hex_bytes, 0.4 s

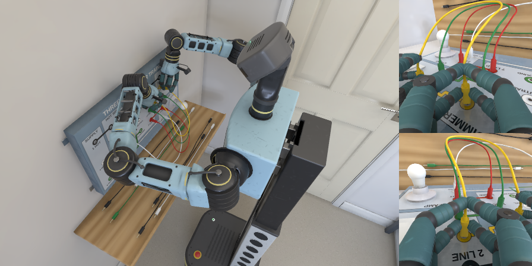R -110 672 891, -14 98 -12, -40 -17 -90, 0, tips 18 -3 130, 19 6 131, -19 9 131, -19 -12 132. L -157 685 801, 19 83 53, -41 55 -72, 0, tips 19 2 131, 19 -7 132, -19 -10 130, -19 11 130. Base. Camera 1016, 3 74 68, 100 -5 0

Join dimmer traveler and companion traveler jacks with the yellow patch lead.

7D67FF7FA8017F97FFFF98008008008008008008008008008008008007C08017FE8017FA804FFF8008008008008008008008008008008008007FC8017FF
